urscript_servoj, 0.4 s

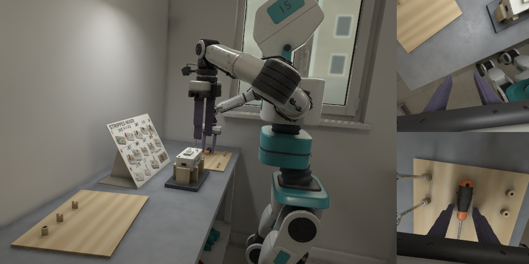R joints 95 74 -121 88 -88 62 106, 434 -491 32, 5 1 -100, -100 4 -5, 49. L joints 133 74 -106 124 -66 104 33, 323 317 308, 0 -1 -100, -31 -95 1, 55. Torso joints 373. Base. Camera 167 1175 486, 19 -96 -20, -98 -21 6
servoj([1.6656, 1.2945, -2.1033, 1.5396, -1.5342, 1.0810, 1.8415]) # right
rq_move(157) # right
servoj([2.3179, 1.2916, -1.8506, 2.1670, -1.1449, 1.8140, 0.5822]) # left
rq_move(146) # left
set_torso([0.373])
set_base([0.000, 0.000, 0.0000])

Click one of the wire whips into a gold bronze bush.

servoj([1.6770, 1.3014, -2.0963, 1.5456, -1.5329, 1.0980, 1.8392]) # right
rq_move(158) # right
set_base([0.000, 0.000, 0.0001])
